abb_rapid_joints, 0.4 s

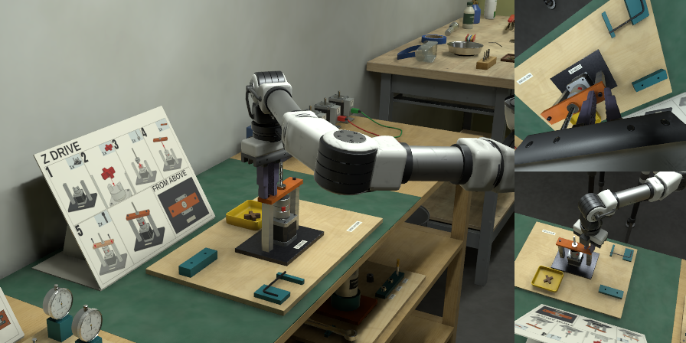R joints -52 95 84 97 84 95 150, 764 29 163, 1 -1 -100, 27 96 -1, 16. Torso joints 636. Base. Camera 24 1317 761, 48 -81 -35, -86 -51 0
MoveAbsJ [-52.3,94.9,84.2,97.5,84.3,94.6,150.1], vmax, fine, tool0;
g_MoveTo 16.2;
Set_torso [635.8];
Set_base [0.0,0.0,0.0];

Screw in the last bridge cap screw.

MoveAbsJ [-52.3,96.0,85.0,97.6,83.6,93.7,106.3], vmax, fine, tool0;
Set_torso [635.0];
Set_base [-0.1,0.0,0.0];
